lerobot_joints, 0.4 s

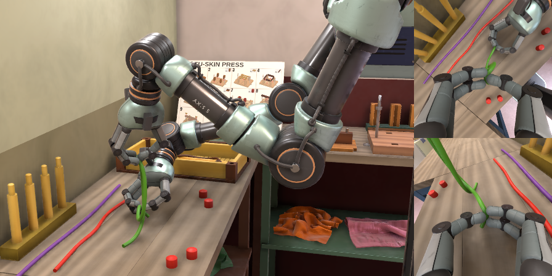R joints 25 -10 51 52 -76 4, 534 64 829, 3 87 -50, 97 -13 -18, 0, tips 0 -4 129, 12 13 128, -12 12 130. L joints 15 -8 113 7 -112 43, 513 149 976, 27 -25 -93, -77 -64 -5, 0, tips 0 14 130, 12 -2 131, -12 -2 132. Torso joints 774. Base. Camera 145 1047 1278, 23 -94 -26, -97 -23 0
{"right_j1.pos": 24.6, "right_j2.pos": -10.5, "right_j3.pos": 51.4, "right_j4.pos": 52.2, "right_j5.pos": -76.1, "right_j6.pos": 4.1, "right_grip.pos": 0, "right_thumb_x.pos": 0.0, "right_thumb_y.pos": -3.9, "right_thumb_z.pos": 129.1, "right_index_x.pos": 11.5, "right_index_y.pos": 13.3, "right_index_z.pos": 128.4, "right_middle_x.pos": -11.5, "right_middle_y.pos": 12.4, "right_middle_z.pos": 130.1, "left_j1.pos": 15.0, "left_j2.pos": -8.0, "left_j3.pos": 113.3, "left_j4.pos": 6.7, "left_j5.pos": -112.0, "left_j6.pos": 43.3, "left_grip.pos": 0, "left_thumb_x.pos": 0.0, "left_thumb_y.pos": 14.1, "left_thumb_z.pos": 130.2, "left_index_x.pos": 11.5, "left_index_y.pos": -1.5, "left_index_z.pos": 131.1, "left_middle_x.pos": -11.5, "left_middle_y.pos": -2.3, "left_middle_z.pos": 131.6, "t1.pos": 774.4, "forward.pos": 0.0, "left.pos": 0.0, "turn_left.pos": 0.0}

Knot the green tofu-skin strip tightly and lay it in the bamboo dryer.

{"right_j1.pos": 25.2, "right_j2.pos": -10.8, "right_j3.pos": 49.5, "right_j4.pos": 53.4, "right_j5.pos": -75.1, "right_j6.pos": 3.3, "right_grip.pos": 0, "right_thumb_x.pos": 0.0, "right_thumb_y.pos": 2.1, "right_thumb_z.pos": 124.6, "right_index_x.pos": 11.5, "right_index_y.pos": 11.7, "right_index_z.pos": 127.8, "right_middle_x.pos": -11.5, "right_middle_y.pos": 5.6, "right_middle_z.pos": 127.1, "left_j1.pos": 16.5, "left_j2.pos": -8.6, "left_j3.pos": 97.7, "left_j4.pos": -3.0, "left_j5.pos": -109.9, "left_j6.pos": 67.6, "left_grip.pos": 0, "left_thumb_x.pos": 0.0, "left_thumb_y.pos": 4.7, "left_thumb_z.pos": 124.9, "left_index_x.pos": 11.5, "left_index_y.pos": 5.5, "left_index_z.pos": 126.6, "left_middle_x.pos": -11.5, "left_middle_y.pos": 5.4, "left_middle_z.pos": 126.9, "t1.pos": 774.4, "forward.pos": -0.1, "left.pos": -0.1, "turn_left.pos": 0.0}
